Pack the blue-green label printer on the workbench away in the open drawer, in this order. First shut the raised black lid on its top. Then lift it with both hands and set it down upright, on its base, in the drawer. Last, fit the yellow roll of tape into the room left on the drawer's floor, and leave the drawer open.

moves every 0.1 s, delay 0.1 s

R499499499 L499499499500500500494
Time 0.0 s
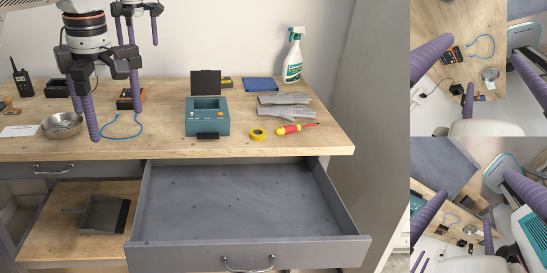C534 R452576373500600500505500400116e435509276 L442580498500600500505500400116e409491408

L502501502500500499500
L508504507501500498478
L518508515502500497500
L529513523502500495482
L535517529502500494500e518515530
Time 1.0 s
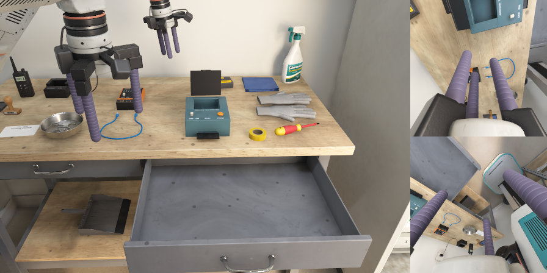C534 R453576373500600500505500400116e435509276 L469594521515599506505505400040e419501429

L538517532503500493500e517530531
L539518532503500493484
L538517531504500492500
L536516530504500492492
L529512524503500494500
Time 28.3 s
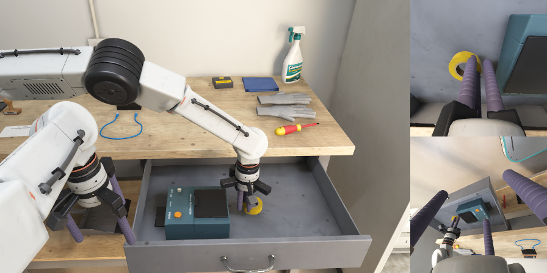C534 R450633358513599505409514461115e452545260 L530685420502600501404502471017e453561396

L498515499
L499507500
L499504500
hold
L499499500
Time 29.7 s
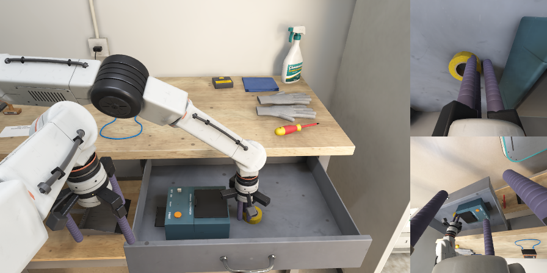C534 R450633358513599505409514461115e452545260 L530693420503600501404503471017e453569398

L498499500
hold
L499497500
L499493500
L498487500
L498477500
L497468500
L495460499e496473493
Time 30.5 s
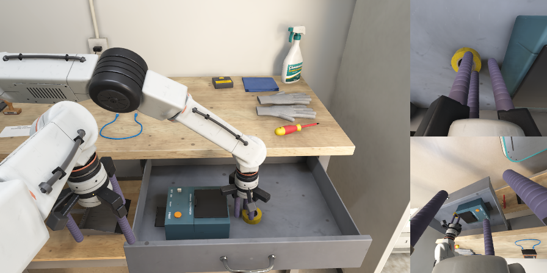C534 R450633358513599505409514461115e452545260 L530688420503600501404503471036e453563397

L492454499500500500518
L489451499e492461499
L487451499500500501530e489460502
L485451500e487459506
L483452500500500501537
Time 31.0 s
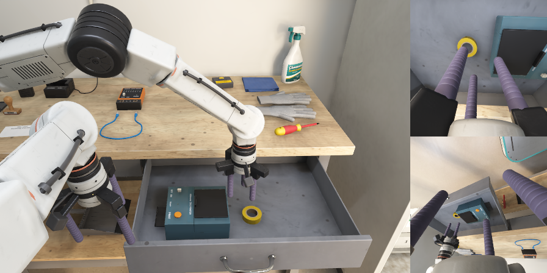C534 R450633358513599505409514461115e452545261 L526664420503600501404504471070e448541394

L484453500
L485457499500500501518e484469506
L488468500e488478509
L492480501
L496491500
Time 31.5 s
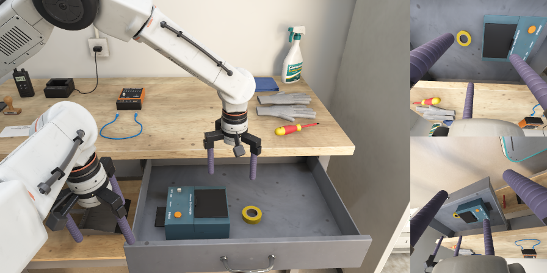C534 R450633358513599505409514461115e452545261 L518640420503600501404504471116e438521395

hold
hold
hold
hold
hold
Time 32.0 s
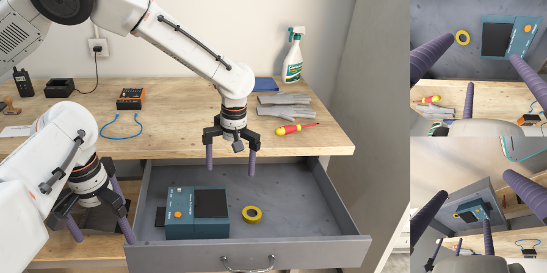C534 R450633358513599505409514461115e452545260 L518639419502600501404503471116e437519395

hold
hold
hold
hold
hold
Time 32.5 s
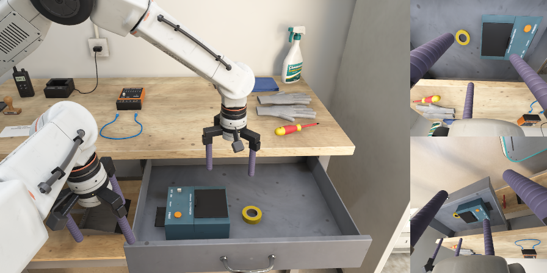C534 R450633358513599505409514461115e452545260 L518639420502600501404503471116e437519395

hold
hold
hold
hold
hold
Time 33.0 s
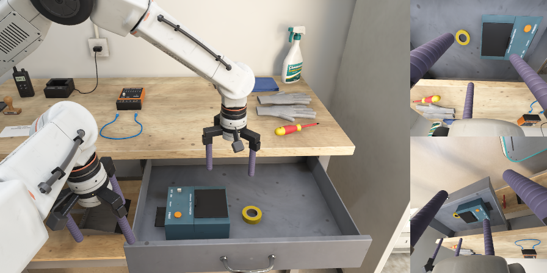C534 R450633358513599505409514461115e452545260 L518639420502600501404503471116e437519395

done
